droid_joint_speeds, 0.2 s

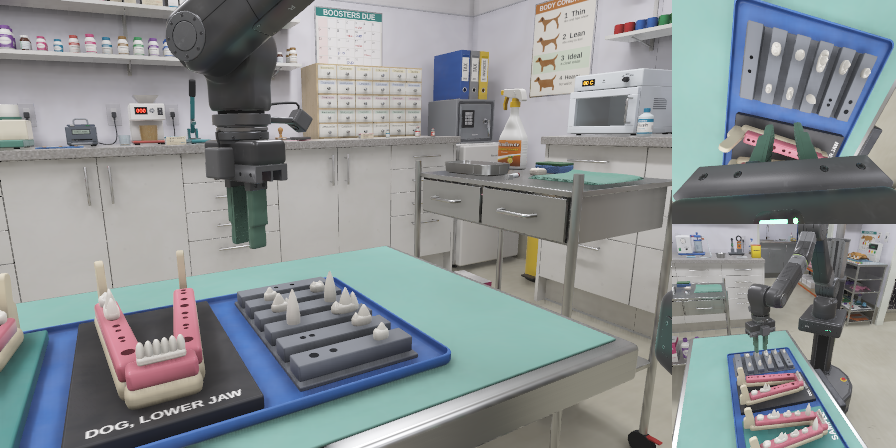R joints 8 51 69 0 59 -64, 635 -150 137, 0 0 -100, -83 56 0, 28. Torso joints 401. Base. Camera 422 377 269, 18 -96 -21, -98 -18 -2

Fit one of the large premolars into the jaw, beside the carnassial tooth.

[0.15, 0.04, 0.36, 0.01, -0.41, 0.94, 0.75, 0.000, 0.000, 0.000, 0.00]
